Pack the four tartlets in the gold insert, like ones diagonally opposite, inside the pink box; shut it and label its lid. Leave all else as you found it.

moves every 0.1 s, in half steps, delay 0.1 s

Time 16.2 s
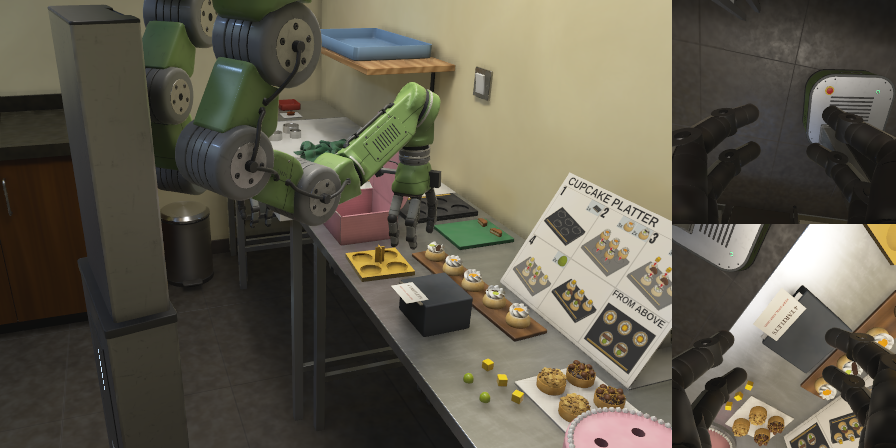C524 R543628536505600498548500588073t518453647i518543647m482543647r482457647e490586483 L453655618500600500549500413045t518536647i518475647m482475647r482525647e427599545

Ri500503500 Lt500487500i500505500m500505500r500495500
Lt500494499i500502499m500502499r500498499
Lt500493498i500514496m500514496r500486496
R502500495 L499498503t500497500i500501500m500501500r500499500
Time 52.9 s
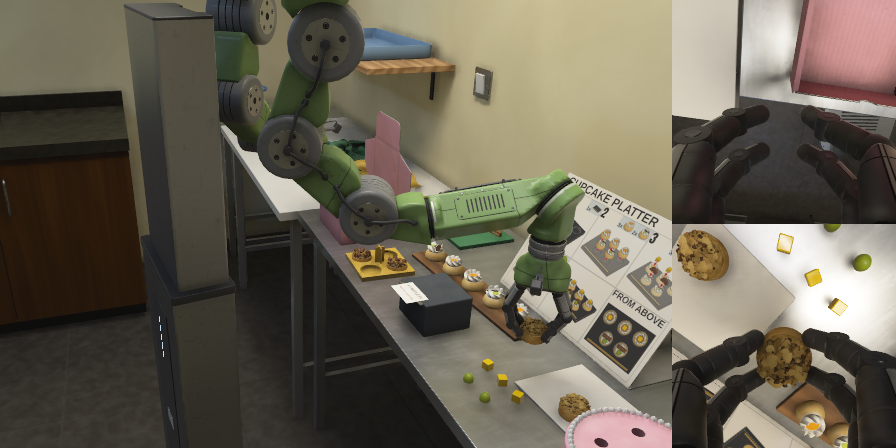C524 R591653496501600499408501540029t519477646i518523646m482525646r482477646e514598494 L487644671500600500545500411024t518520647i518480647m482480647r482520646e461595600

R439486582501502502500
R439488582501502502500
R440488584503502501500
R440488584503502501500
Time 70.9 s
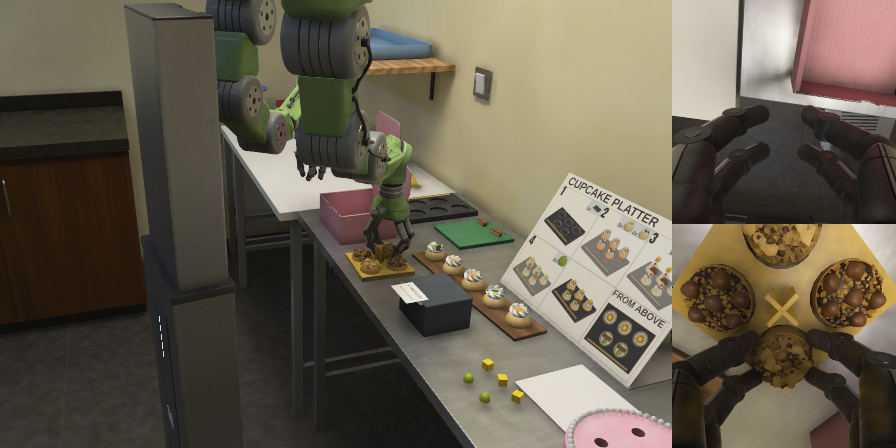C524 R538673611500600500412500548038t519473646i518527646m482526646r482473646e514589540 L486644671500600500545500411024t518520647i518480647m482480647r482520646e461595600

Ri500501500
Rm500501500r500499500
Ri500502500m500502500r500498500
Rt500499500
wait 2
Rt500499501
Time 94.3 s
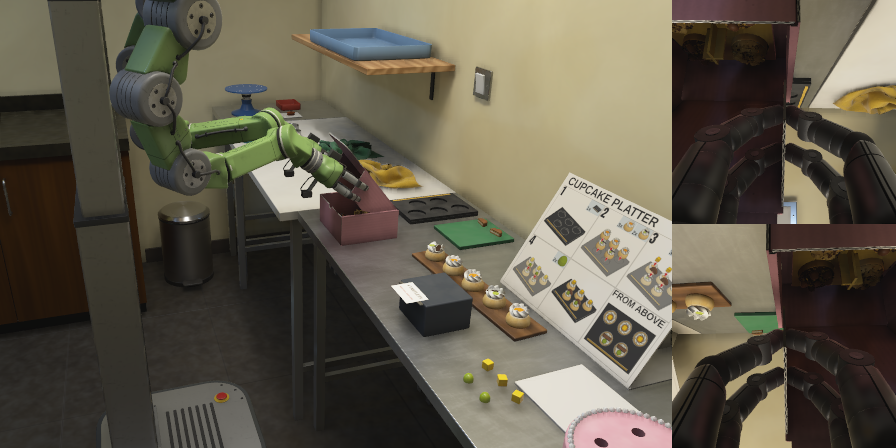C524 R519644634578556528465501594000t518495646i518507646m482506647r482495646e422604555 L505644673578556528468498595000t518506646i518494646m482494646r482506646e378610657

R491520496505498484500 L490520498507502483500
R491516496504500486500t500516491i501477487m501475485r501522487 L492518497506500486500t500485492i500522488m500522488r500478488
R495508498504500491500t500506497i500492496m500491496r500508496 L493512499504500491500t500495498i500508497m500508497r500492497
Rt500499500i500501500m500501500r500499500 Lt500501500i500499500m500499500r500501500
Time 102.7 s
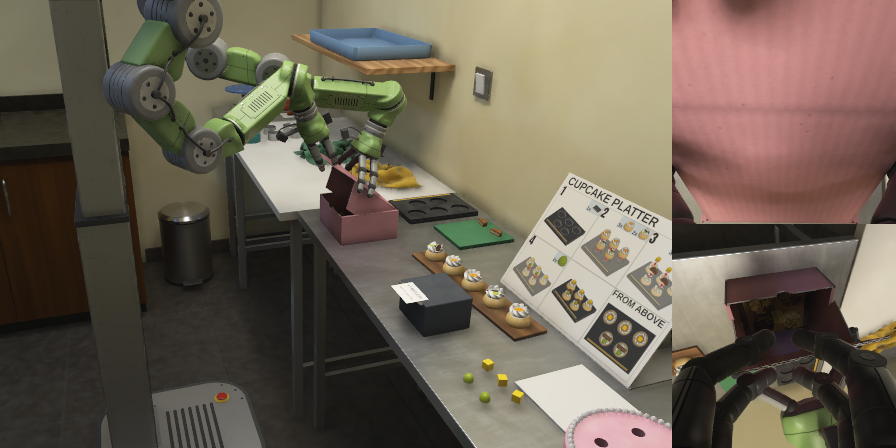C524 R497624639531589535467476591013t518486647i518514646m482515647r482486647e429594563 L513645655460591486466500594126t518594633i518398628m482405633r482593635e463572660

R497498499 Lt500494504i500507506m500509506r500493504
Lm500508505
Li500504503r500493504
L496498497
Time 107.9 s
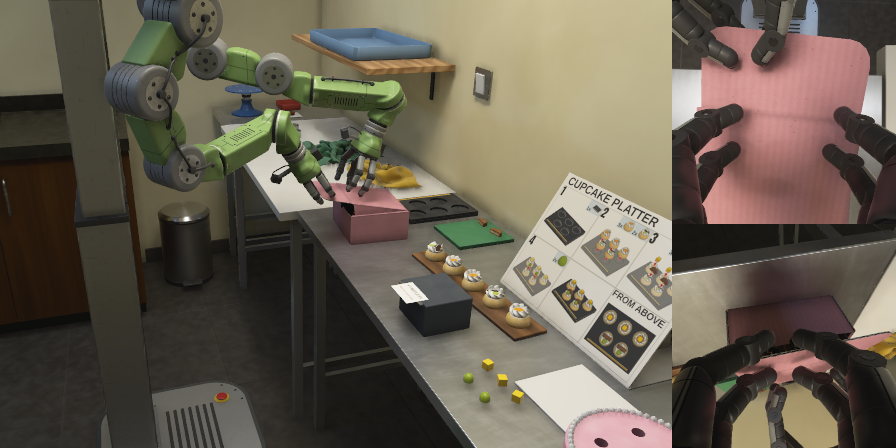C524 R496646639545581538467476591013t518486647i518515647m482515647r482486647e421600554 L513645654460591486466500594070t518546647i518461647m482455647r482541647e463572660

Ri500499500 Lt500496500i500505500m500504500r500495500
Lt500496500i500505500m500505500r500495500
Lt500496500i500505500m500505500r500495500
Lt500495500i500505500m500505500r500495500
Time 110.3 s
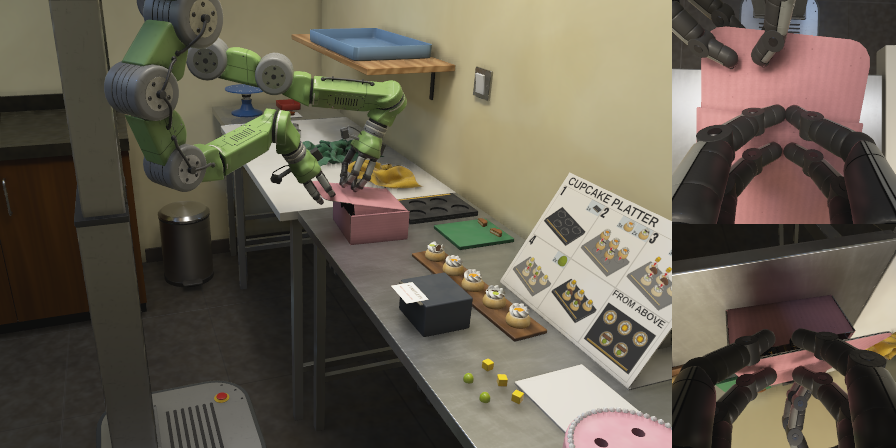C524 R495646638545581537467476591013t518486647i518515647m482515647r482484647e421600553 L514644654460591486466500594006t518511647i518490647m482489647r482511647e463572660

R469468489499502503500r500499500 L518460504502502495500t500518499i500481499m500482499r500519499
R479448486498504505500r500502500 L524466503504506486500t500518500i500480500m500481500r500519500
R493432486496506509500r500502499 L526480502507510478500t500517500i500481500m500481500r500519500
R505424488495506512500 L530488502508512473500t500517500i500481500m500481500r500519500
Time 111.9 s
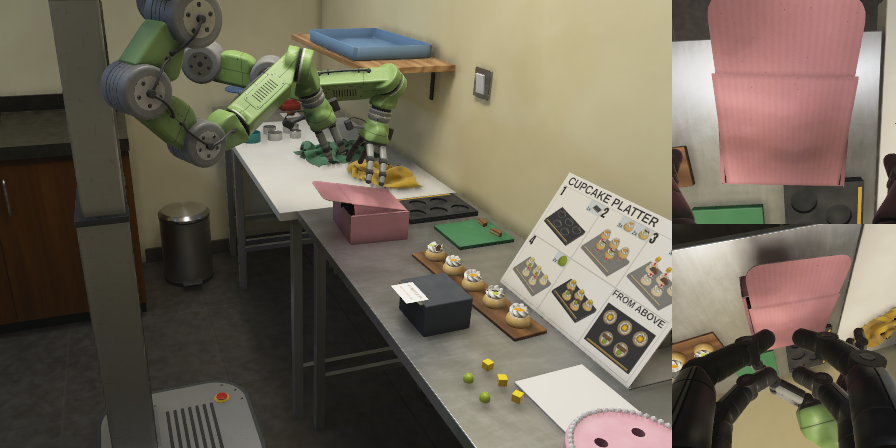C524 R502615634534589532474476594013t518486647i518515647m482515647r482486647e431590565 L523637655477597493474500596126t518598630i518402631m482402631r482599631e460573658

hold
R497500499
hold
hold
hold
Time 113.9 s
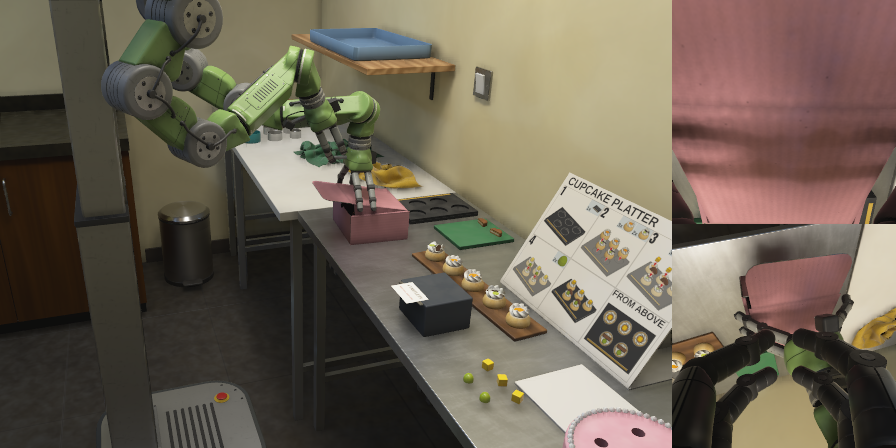C524 R503615634534589532474476594013t518486647i518515647m482515647r482486647e431591565 L518656654496600499474500596126t518601627i518398629m482398629r482602628e443591656

Lt500497502i500503502m500503502r500497502
Lt500495504i500506504m500506504r500494504
Li500506504m500506504r500494504
Lt500495504i500506503m500506503r500494503
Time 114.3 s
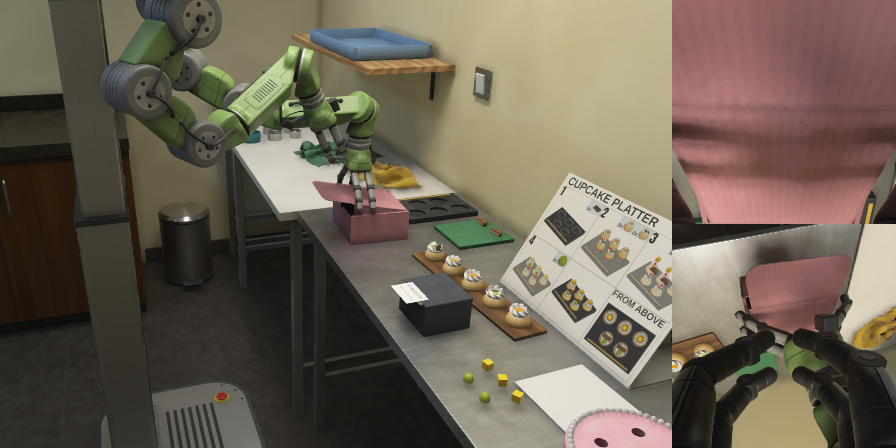C524 R502615634534589532474476594013t518486647i518515647m482515647r482486647e431591565 L517656654496600499474500596126t518597631i518403632m482403632r482597632e442591656

Lt500495505i500505503m500505503r500494503
Lt500495504i500500499m500505503r500495503
Lt500495504i500499499m500505503r500494504
Lt500499500m500504503r500498502
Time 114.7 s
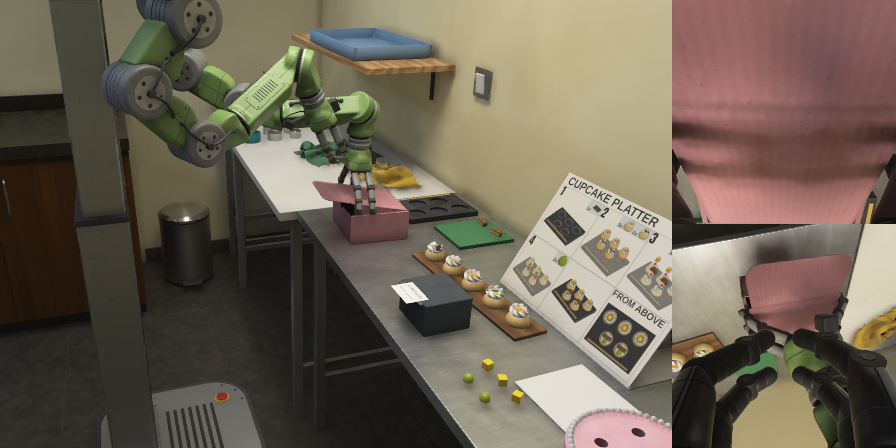C524 R502615634534589532474476594013t518486647i518515647m482515647r482486647e431591565 L517656654496600499474500596126t518592635i518406634m482408635r482591635e442591656

Lt500492504i500511506m500509505r500490505
L497500499499500498500t500484508i500524512m500522510r500477510
Lt500477510i500535514m500534512r500465512
Lm500533512
hold
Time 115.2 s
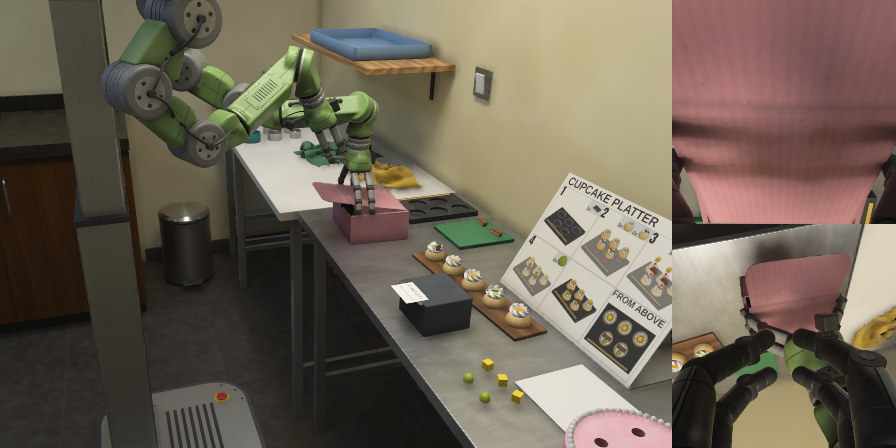C524 R503615634534589532474476594013t518486647i518515647m482515647r482486647e431591565 L517656654497600499474500596126t518589636i518409635m482410636r482589636e442592656

hold
hold
R486500496500498500500 L496494500498500505500
R476502492500494500500 L493488499497498511500
R469502489500492500500 L493484499496496514500
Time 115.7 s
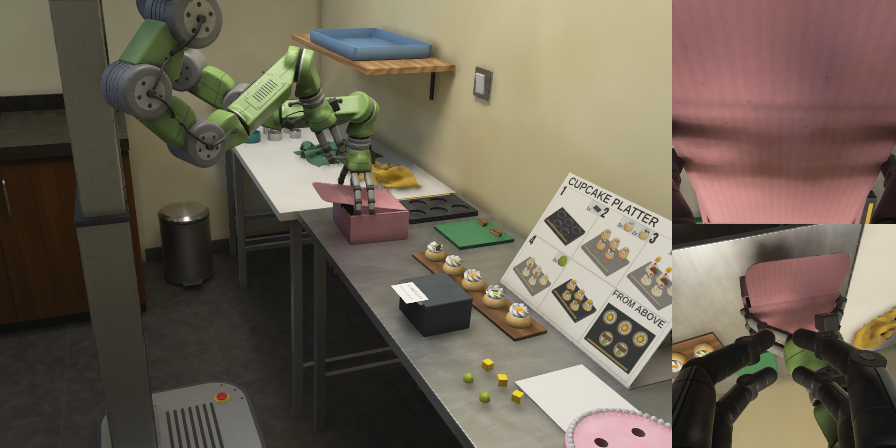C524 R501615634533589532473476593013t518486647i518515647m482515647r482486647e429591564 L517656654495600499474500596126t518589636i518409635m482410636r482589636e444590656

R469504489500492500500 L493480499494496514500
R469504489500492500500 L491478500495498516500
R471504493500494500500 L491478500494498519500
R481502494500496500500 L491478500493496522500
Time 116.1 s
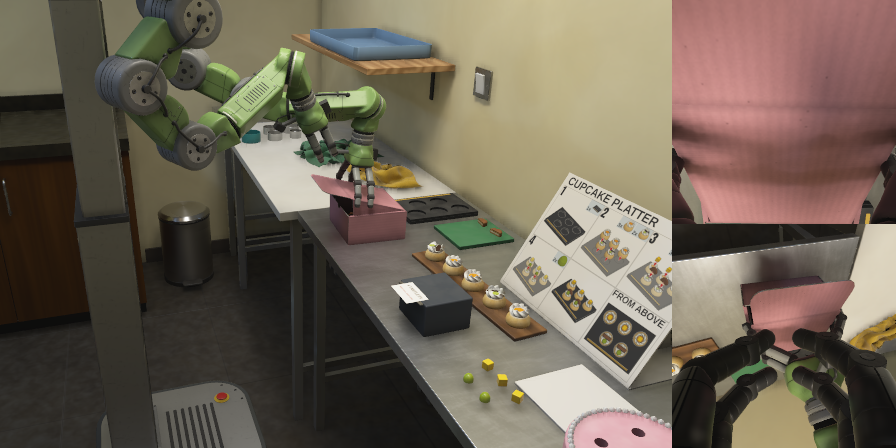C524 R495616632532588534468476592013t518486647i518515647m482515647r482486647e425591560 L515652654484599495472500596126t518589636i518409635m482410636r482589636e449585657

R492500497 L492476502493496522500
L492476502493496522500
L494478501492496520500
L495480503494496519500
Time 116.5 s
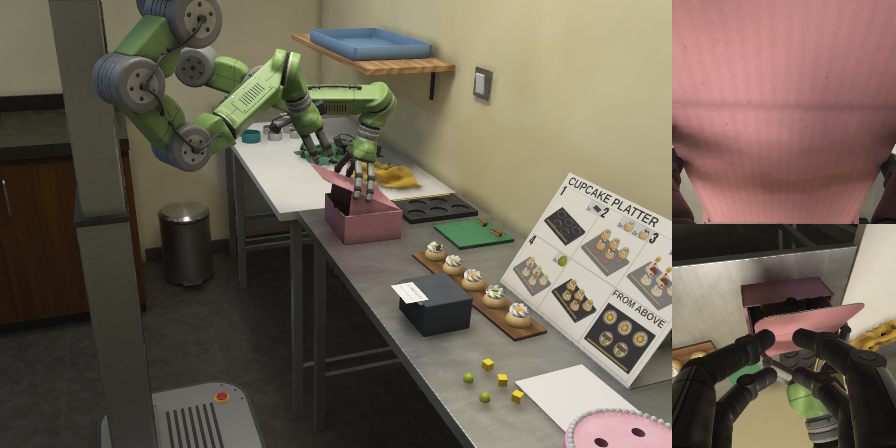C524 R494616631531588535467476591013t518486647i518515647m482515647r482486647e424591559 L514647654469595490469500595126t518589636i518409635m482410636r482589636e457577659

L495482503495496516500
L495484503494498514500
L496486500495498512500
hold
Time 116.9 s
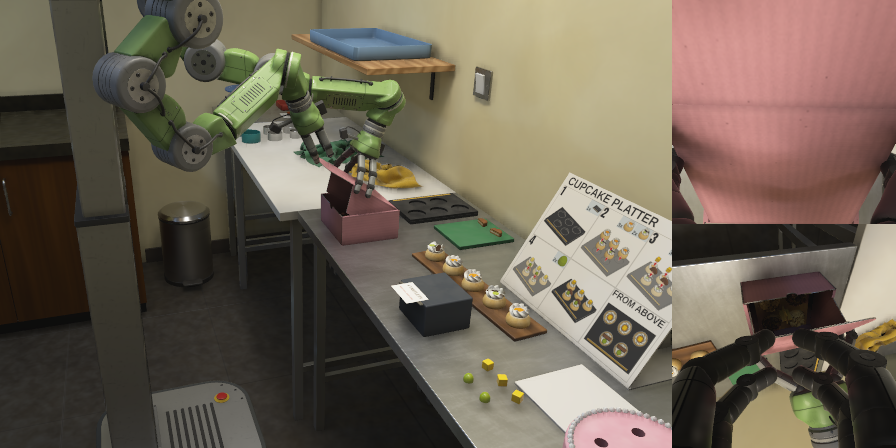C524 R494616631531588535467476591013t518486647i518515647m482515647r482486647e424591559 L513644654459590486467500594126t518589636i518409635m482410636r482589636e464570660

hold
L496498500500500500500
hold
hold
hold
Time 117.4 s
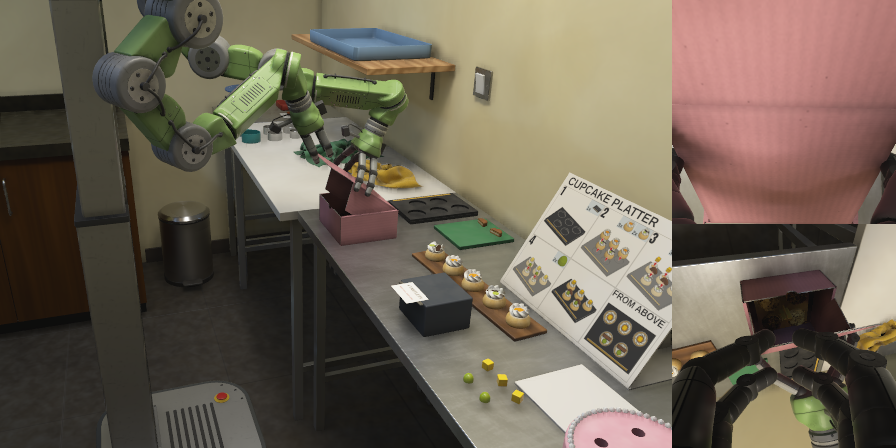C524 R494616631531588535467476591013t518486647i518515647m482515647r482486647e424591559 L513643654457589485466500594126t518589636i518409635m482410636r482589636e464569660

R503514514
R509528529
R512536539 Lm500533512r500469511
R510536536
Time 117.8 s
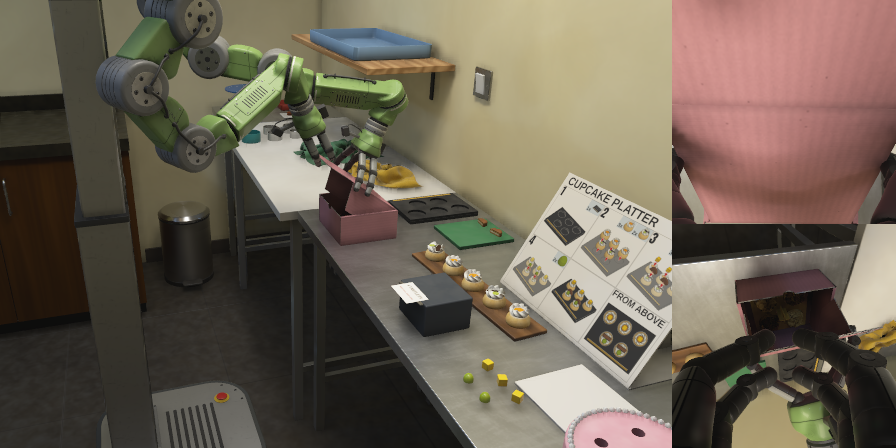C524 R496621636531589534467476591013t518486647i518515647m482515647r482486647e427592562 L513643654457589485466500594126t518589636i518409635m482410636r482589636e464569660

R496536518501500497500
R480536501503500496500
R475534491502502495500
R477534492502502495500
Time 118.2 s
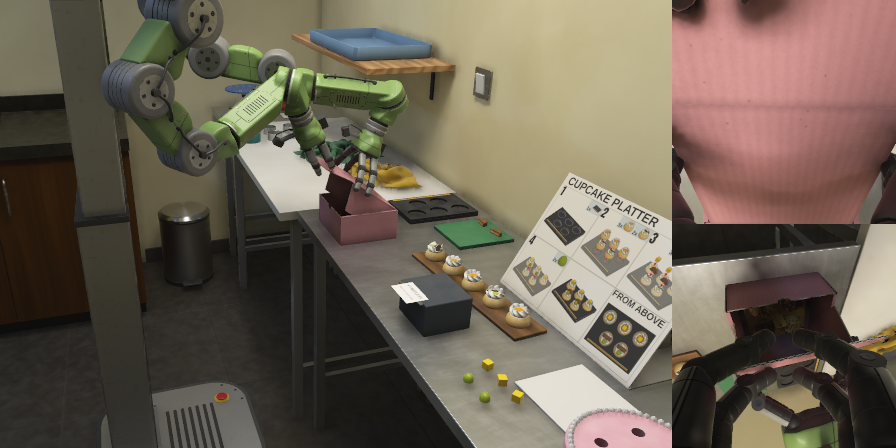C524 R493629638534588535467476591013t518486647i518515647m482515647r482487646e425594559 L513644654457589485466500594126t518589636i518409635m482410636r482589636e464570660

R481538494503502494500r500499500
R486542496503502494500
R492546497503502492500r500498501
R497542499503502492500r500497501
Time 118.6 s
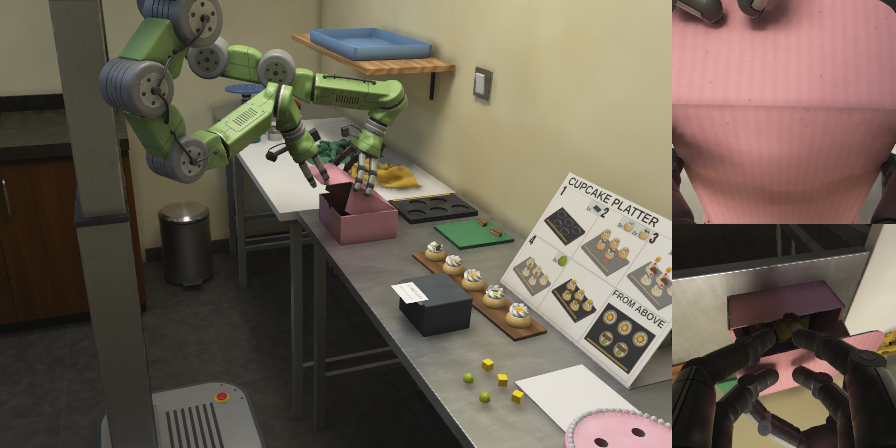C524 R492637637538585536467476591013t518486647i518515647m482515647r482487646e422597554 L513644654458589485466500594126t518589636i518409635m482410636r482589636e464570660

R498528501503500494500
R498510501503500496500
Rr500497501
hold
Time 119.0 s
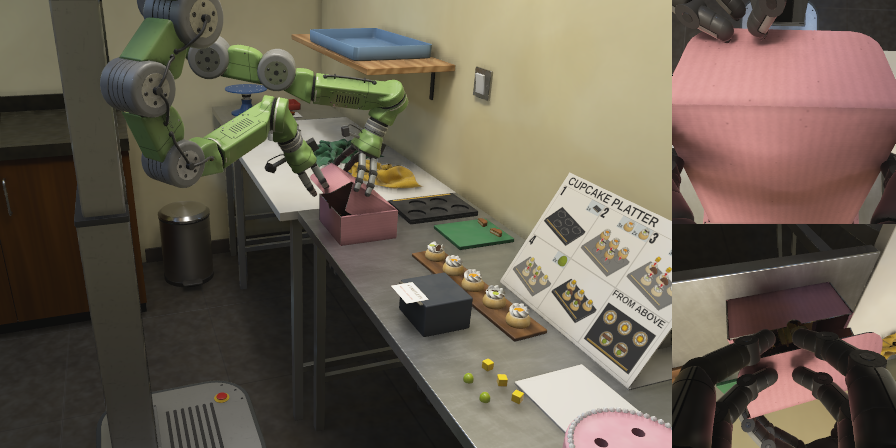C524 R492640637540584537467476591013t518486647i518515647m482515647r482486646e421597553 L513644654458589485466500594126t518589636i518409635m482410636r482589636e464570660

R498502501
R504516503501502497500r500497502
R512532505502502495500 L497498499
R517536507503502492500
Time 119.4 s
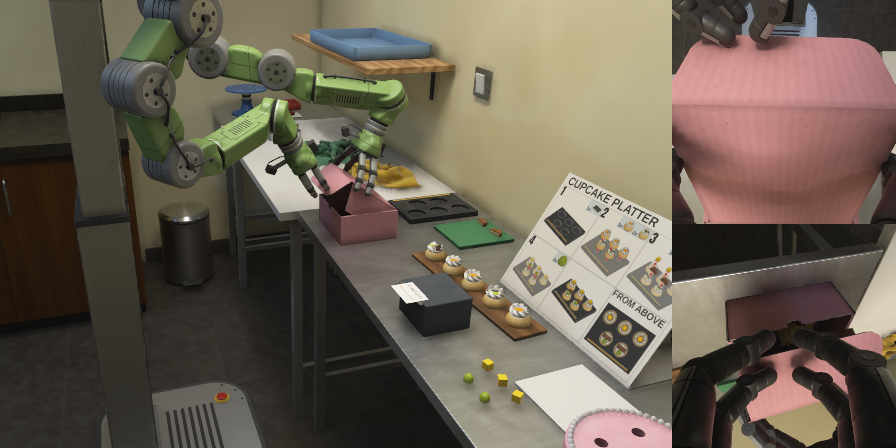C524 R494644638543583537467476591013t518486647i518515647m482515647r482486647e421598553 L513644654458589485466500594126t518589636i518409635m482410636r482589636e464570660

R523534508503502489500r500497501
R523524510503502489500
R521520509504502491500
R520510508503502494500
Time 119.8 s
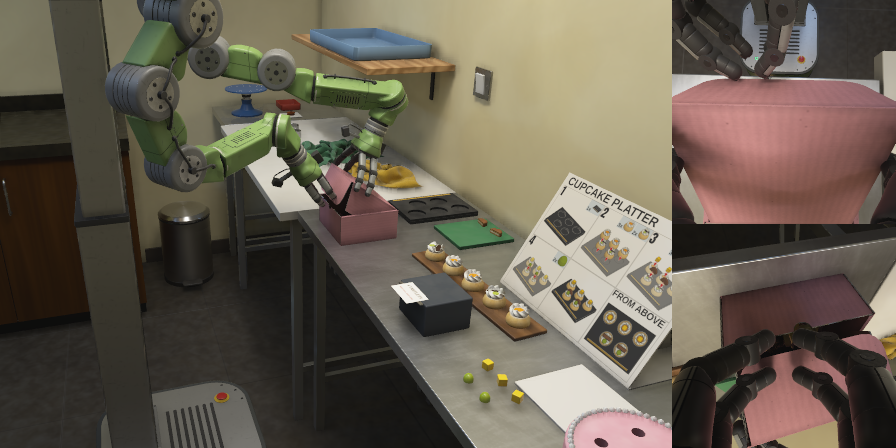C524 R498649640548579538467476591013t518486647i518515647m482515647r482484647e422601554 L513644654458589485466500594126t518589636i518409635m482410636r482589636e464569660

R516506505502502495500r500499500
R509506504502502495500 L495502498503500496500
R501512502502502495500 L491508496504500491500
R495516498 L486514496504500486500
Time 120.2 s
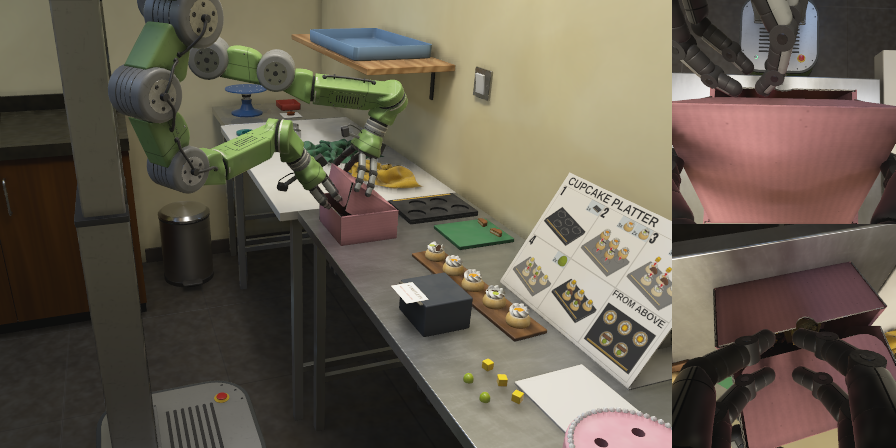C524 R501651641551577538468476591013t518486647i518515647m482515647r482484647e422601555 L513644654460591486466500594126t518589636i518409635m482410636r482589636e462572660

R492516497r500501500 L486516496505500484500
R490516498 L486516496507500483500t500480509m500534512e452546491
R492514497 L487516498507500483500e453546493
R493510499r500501499 L489518497505500484500
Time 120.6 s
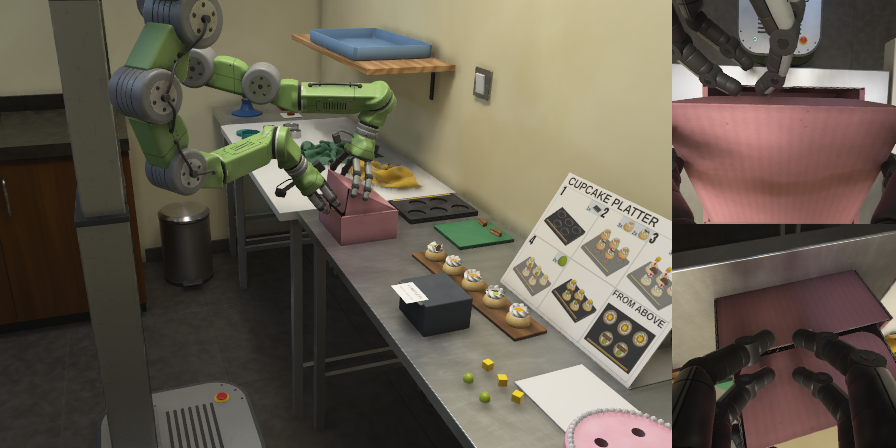C524 R499655640552577538468476591013t518486647i518515647m482515647r482485647e422603554 L511648653473596490466500594126t518589636i518409635m482410636r482589636e452581658

R495506498r500501499 L490516498505502484500
R495506498 L492516497505502484500
R493504495 L492518497505500484500
R488494477494498501500 L492518497505500484500
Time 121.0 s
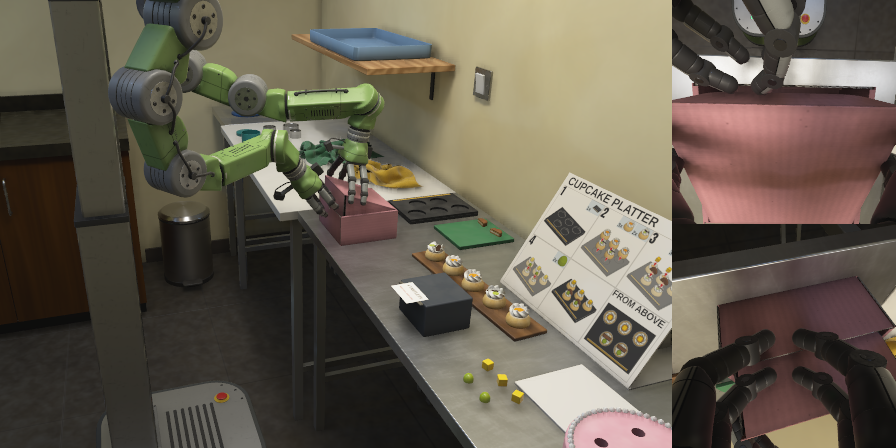C524 R498656640552577538467476591013t518486647i518515647m482514647r482485646e421603553 L510652653482598494466500594126t518589636i518409635m482410636r482589636e444587657

R486482453489498501500t500497500i500502500m500503499r500497500 L492516497505500484500
R496476437488498502500t500492500i500507500m500508500r500493501 L492516497505500484500
R509478427490500503500t500493500m500507500r500493500 L495516498506500486500
R526476425495500503500 L495514498504500486500
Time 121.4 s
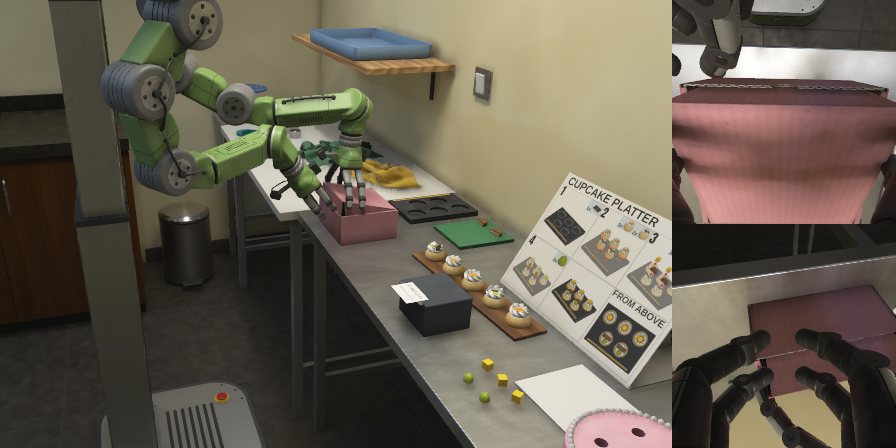C524 R498652626549580533467482593026t518479647i518521647m482521647r482479647e416600549 L509656653494600498466500594126t518589636i518409635m482410636r482589636e436593656

R535478420496500505500r500498500 L496512500503500489500t500485507i500525511m500525511r500477510
R541476419498500505500 L497508499503500492500t500495503i500508505m500508505r500493504
R539478423497500504500 Lt500501500i500499500m500499500r500501500
R524484451 Lt500501499i500499499m500499499r500501499
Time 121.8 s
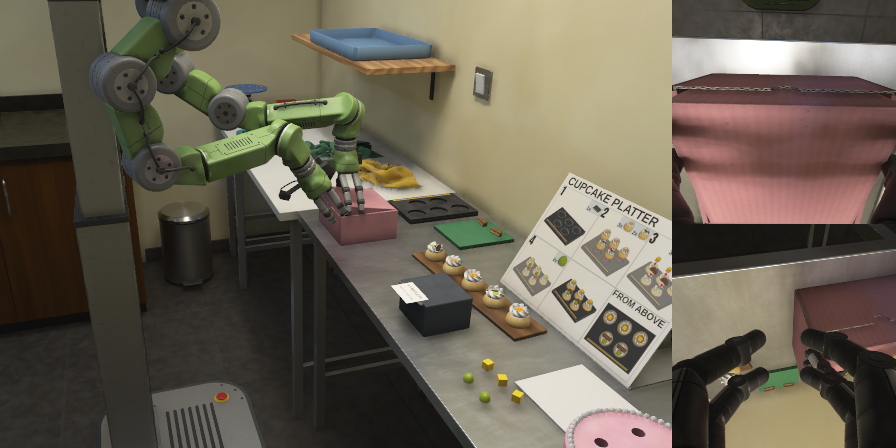C524 R506648612547582533467482592028t518478647i518522647m482522647r482478647e410598553 L509657653499600499466500594126t518591635i518407634m482409636r482591635e433595656

R509492482498500501500 Lt500501499i500499499m500498499r500501499
Lt500501498i500498499m500498499r500502499
Lt500505495i500493496m500493496r500507497
R497500499 Lt500509492i500490493m500491494r500510494
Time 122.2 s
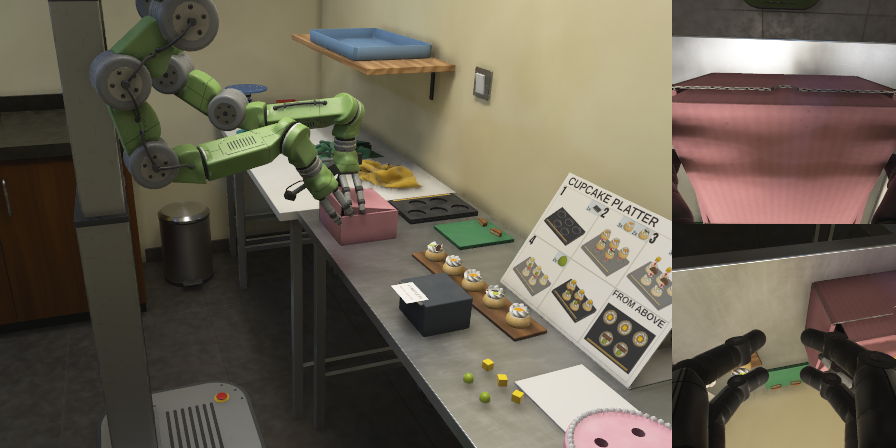C524 R507647609546583532467482593028t518478647i518522647m482522647r482478647e409598554 L509657653499600499466500594126t518594632i518404632m482405633r482595633e433595656

Lt500507494i500494496
Lt500504498
L496488500
L495472498
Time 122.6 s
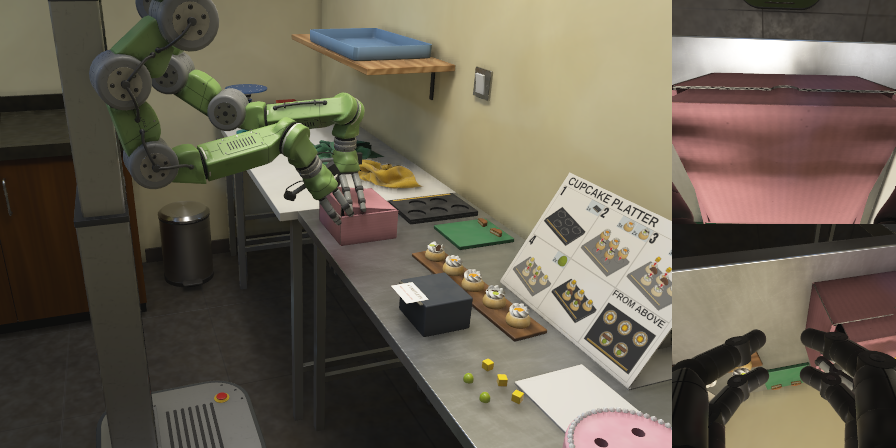C524 R507647609546583532467482593028t518478647i518522647m482522647r482478647e409598554 L509656653499600499466500594126t518601627i518398629m482399629r482602629e432595656

L493458499501500497500
L493454499
L493462499
hold
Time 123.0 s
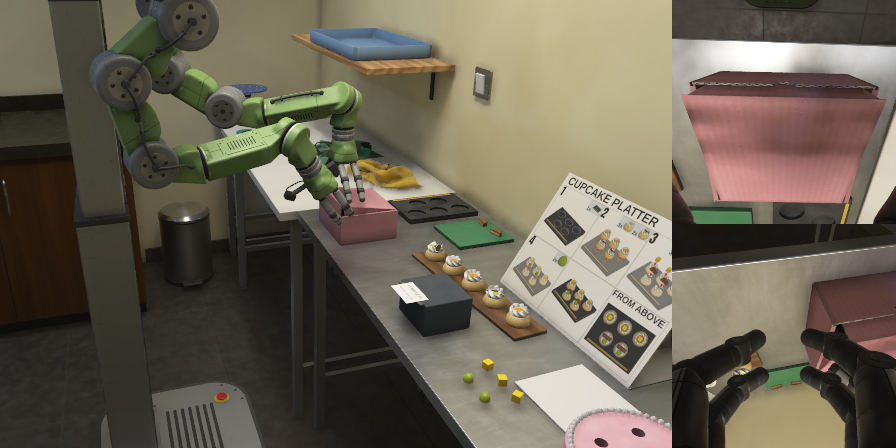C524 R507647609546583532467482593028t518478647i518522647m482522647r482478647e409598554 L508648652500600500466500594126t518601627i518398629m482399629r482602629e431593656

hold
L500500500
Lt500494504i500507504m500507504r500493504
Lt500489509i500513508m500512508r500487508
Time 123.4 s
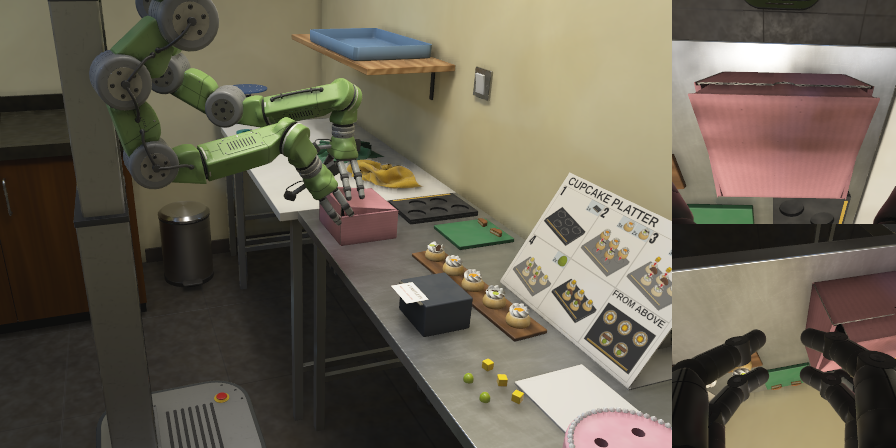C524 R507647609546583532467482593028t518478647i518522647m482522647r482478647e409598554 L508648652500600500466500594126t518598630i518403632m482403632r482597632e431593656

Lt500489509i500513508m500513508r500487508
Lt500488509i500512508m500512508r500488508
Lt500488508i500512508m500510507r500488508
Lt500489508i500511508m500512508r500489508
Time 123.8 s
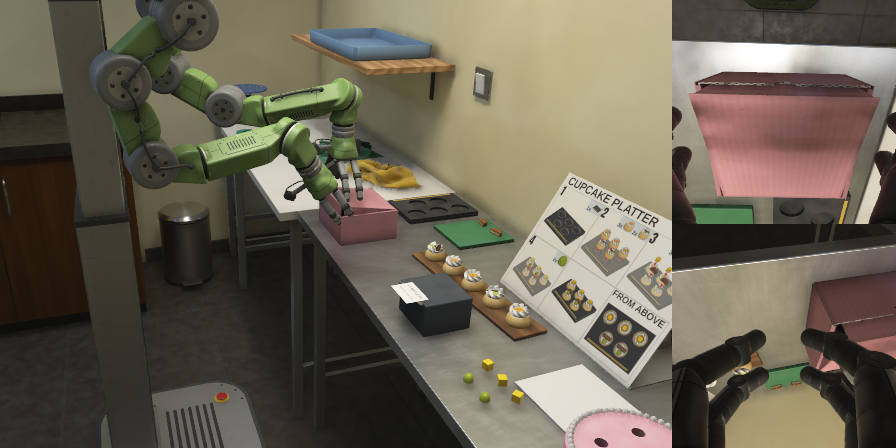C524 R507647609546583532467482593028t518478647i518522647m482522647r482478647e409598554 L508648652500600500466500594126t518582642i518418642m482417641r482582642e431593656

Lt500490506i500510506m500511506r500490506
Lt500497501i500508503m500510504r500492503
Lt500502499i500504502m500503502r500496502
Lt500500501
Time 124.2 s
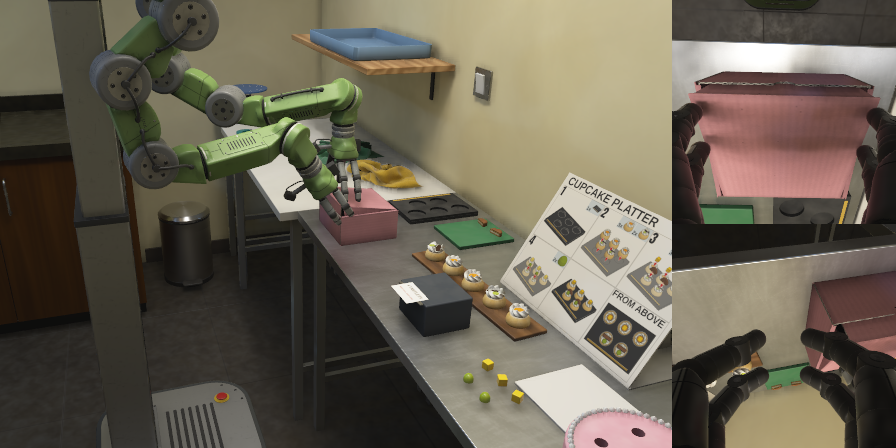C524 R507647609546583532467482593028t518478647i518522647m482522647r482478647e409598554 L508648652500600500466500594126t518577645i518426646m482427646r482574646e431593656

Lt500497501
Lt500493502i500511504m500511504r500489504
L498506501t500498501i500501500m500501500r500499500
L498520501i500498499r500502499
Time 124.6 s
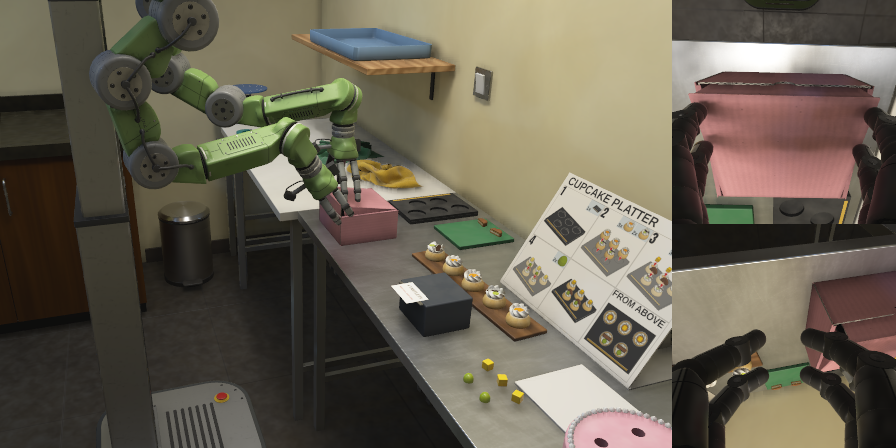C524 R507647609546583532467482593028t518478647i518522647m482522647r482478647e409598554 L508648652500600500466500594126t518573647i518431649m482431649r482569649e431593656

L498530501
L497530499
L497526499
L497522499
